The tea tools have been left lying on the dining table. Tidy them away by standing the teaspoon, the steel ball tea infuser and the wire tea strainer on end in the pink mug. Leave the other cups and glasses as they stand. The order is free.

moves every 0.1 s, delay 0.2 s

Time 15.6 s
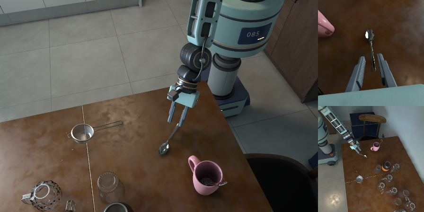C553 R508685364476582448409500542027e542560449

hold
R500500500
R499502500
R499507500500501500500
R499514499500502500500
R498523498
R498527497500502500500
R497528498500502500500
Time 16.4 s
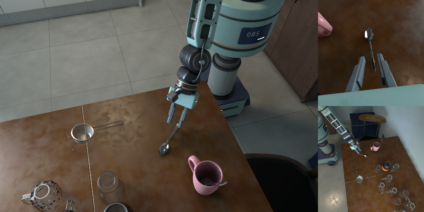C553 R508688363475582448410500543027e540563448

R498522498
R499514499
R499507500
R500504500
R500505500500500500490
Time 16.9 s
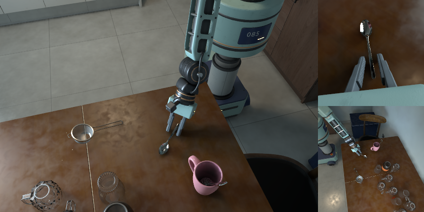C553 R507697362474582449411500545027e537570446

R500506500500500500490
R500506500500500500490
hold
R499504500501500500483
hold
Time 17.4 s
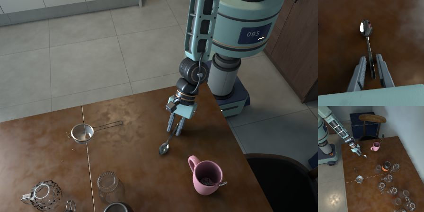C553 R507698362474582448411500545017e537571446

R500502499
hold
hold
hold
R500495499501497502500
R500486498503493506500
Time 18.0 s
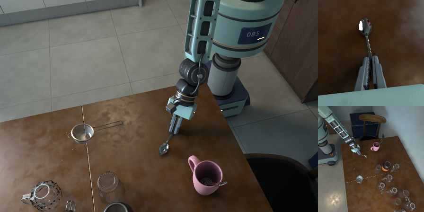C553 R507698362474582449411499545007e537571445

R500470496505486513500
R501456494508479520500
R502448490511474525500
R504445486513472528500
R506447481515471529500
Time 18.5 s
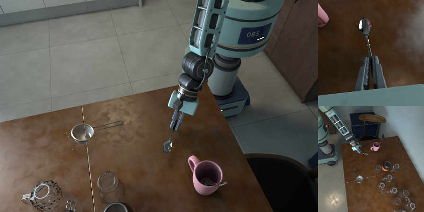C553 R507686360468580449405476522007e550562443

R507450477516471529500
R508454473518471529500
R509458470518472529500e570508482
R511463468519472529500e568518481
R512466467520472528500e563526481
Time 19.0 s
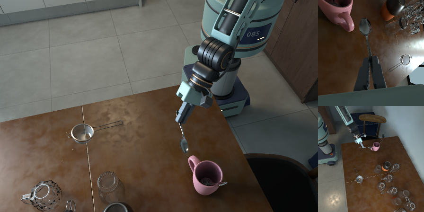C553 R510664350456575451427438471007e580556436

R513470465521473528500e557532482
R512473465522474528500e549537483
R511478465522474528500e541542484
R511480466523474528500e534544486
R511484467524475528500e526544488
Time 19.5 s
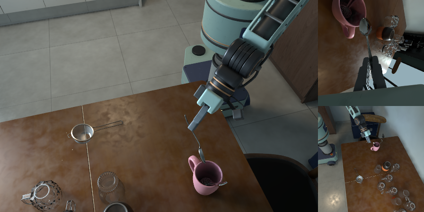C553 R516651335445569453478433429007e605570429

R511486468525476527500e518544489
R509489471526477527500e512543490
R509491474527478526500e508544491
R508494477526480524500e503540493
R507497480523482521500e499535493
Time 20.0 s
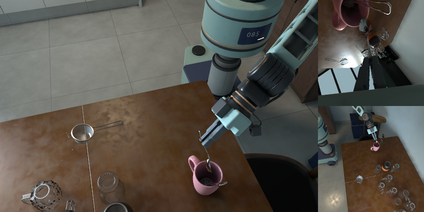C553 R521645321434561455531468411007e613590424

R505499485517487516500e497526495
R503500490511492510500e497518498
R501500495505496505500
R500500498
hold
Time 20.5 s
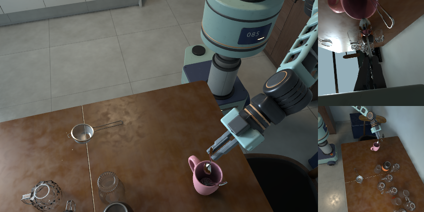C553 R524645314429556457552500414007e612601422

R500499500500500500500
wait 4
R499506500
R498513499
R495527498499500501500
R494537497
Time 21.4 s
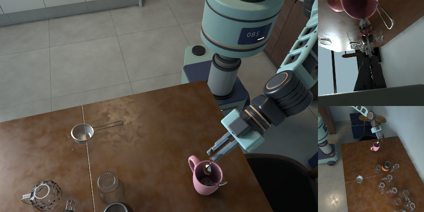C553 R524646314429556457552500415007e612602422

R494542498499500502500
R496542498499500501500
R499536500499500501500
R500530501
R501520501
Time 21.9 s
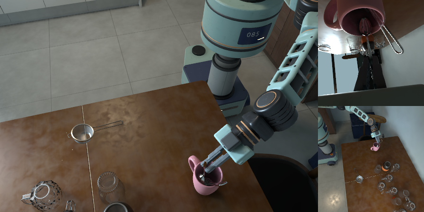C553 R522660313428554456552500415007e609613421

R500511500
R499505500
R499502500500500500515
R500501500
R500501500
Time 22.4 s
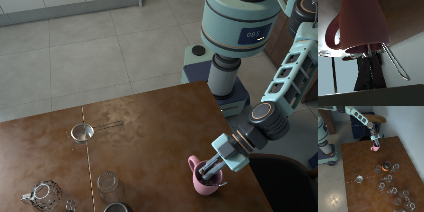C553 R522670313428554456552500415007e608619422

hold
hold
hold
hold
hold
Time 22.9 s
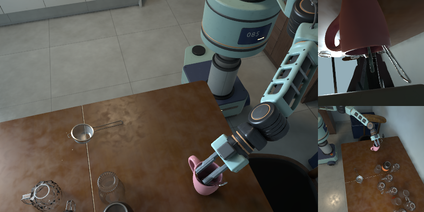C553 R522670313428554456552500415022e608619422

R503497502
R506495505
R512490508497502498500
R514487511494504496500
R512484512489509491500
R505483513483514486500
